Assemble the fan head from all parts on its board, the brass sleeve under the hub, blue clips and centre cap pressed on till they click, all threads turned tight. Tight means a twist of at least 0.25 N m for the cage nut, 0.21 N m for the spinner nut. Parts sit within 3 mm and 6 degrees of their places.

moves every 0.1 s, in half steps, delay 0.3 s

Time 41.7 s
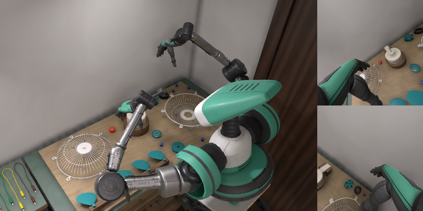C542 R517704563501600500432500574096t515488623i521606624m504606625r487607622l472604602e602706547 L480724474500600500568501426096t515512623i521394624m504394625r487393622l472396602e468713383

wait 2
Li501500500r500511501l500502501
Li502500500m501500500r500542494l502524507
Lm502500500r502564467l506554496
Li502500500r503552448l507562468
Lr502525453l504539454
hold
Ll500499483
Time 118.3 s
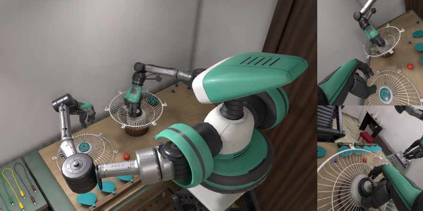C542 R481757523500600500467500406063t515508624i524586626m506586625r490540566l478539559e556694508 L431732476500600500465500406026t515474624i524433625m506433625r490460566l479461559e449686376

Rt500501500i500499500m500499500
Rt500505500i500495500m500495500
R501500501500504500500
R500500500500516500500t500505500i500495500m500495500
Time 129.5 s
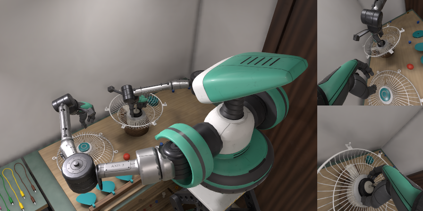C542 R481757523500600500534500594056t516510624i524580626m506582626r490542556l478541551e555696505 L431732476500600500465500406026t515474624i524433625m506433625r490460566l479461559e449686376

R500500497499402501500t500501500l501500502e576480548
R500498497499400501500r500500504l501500502
R501498499499400501500
R500498500499402501500r500500502l500500502e554484523
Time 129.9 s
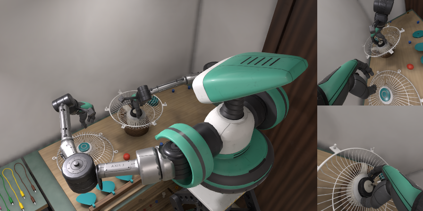C542 R481758523501600500462500592064t515507624i524586626m506586626r490540562l478539556e570693519 L431732476500600500465500406026t515474624i524433625m506433625r490460566l479461559e449686376

R499496501499410501500r500500502
R499496501499418501500e520478508
R497498500500422503500
R496496501500426503500
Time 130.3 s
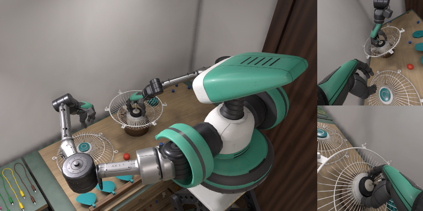C542 R481758523501600500410501543063t515508624i524586626m506586626r490540565l479539559e584690526 L431732476500600500465500406026t515474624i524433625m506433625r490460566l479461559e449686376

R499498501499430501500
R499498501499426501500
R499498501500418500500
R500500500500412500500
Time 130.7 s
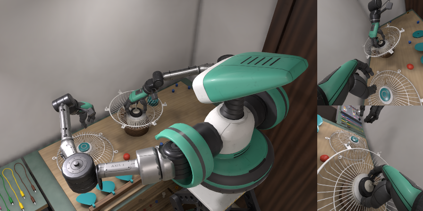C542 R481757523500600501401500489063t515508624i524586626m506586626r490540566l479539559e587688527 L431732476500600500465500406026t515474624i524433625m506433625r490460566l479461559e449686376

R499500499501408501500
R499500499501410501500
R499498499501424501500
R500498500500442500500
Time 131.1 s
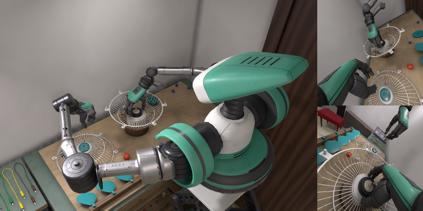C542 R481757523501600500425500434063t515508624i524586626m506586626r490540566l479539559e579695522 L431732476500600500465500406026t515474624i524433625m506433625r490460566l479461559e449686376

R501498501500466500500
hold
hold
hold
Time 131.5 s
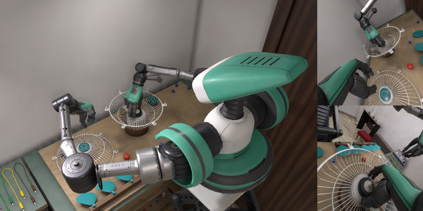C542 R481757522500600499466499406063t515508624i524586626m506586626r490540566l479539559e559694510 L431732476500600500465500406026t515474624i524433625m506433625r490460566l479461559e449686376

hold
hold
R499500499501502499500t500505500i499496500m500495500
R500500500501506499500
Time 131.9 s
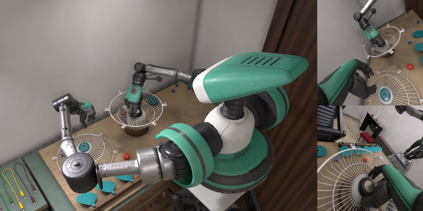C542 R481757523500600499468499405063t515508624i524586626m506586626r490540566l479539559e555694506 L431732476500600500465500406026t515474624i524433625m506433625r490460566l479461559e449686376

R501500501500522500500i500495500m500495500
R501500501500540500500t500504500i500495500m500494500
R503500500500562500500t500499500i500495500m500494500e595508566
R503500500500580500500i500495500m500499500
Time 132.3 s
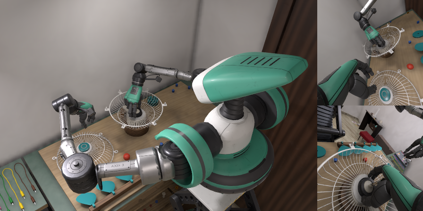C542 R481757523500600500464500407056t515511625i523583626m506582626r490540566l479539559e556694507 L431732476500600500465500406026t515474624i524433625m506433625r490460566l479461559e449686376

R503500500499590501500t500502500i500499500m500498499
R501500501499592501500t500510499i499496499m500495498r500500498l500500499
R501500501499588501500t501517498i499493499m500491498r500500497l501500497e557464528
R501500501499580501500t501517498i499491499m499490498
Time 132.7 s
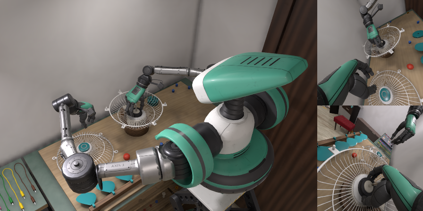C542 R481758523501600501425501434053t515511625i524579626m507580626r490540566l479539559e574696520 L431732476500600500465500406026t515474624i524433625m506433625r490460566l479461559e449686376

R501500501500576500500t502517498i499490499m499488498r500500497e521482510
R500500500500578500500m499487497r500500497l501501498e514522500
R500502503500582500500l500500498e506546492
R501502504500588500500r500500497l500500498
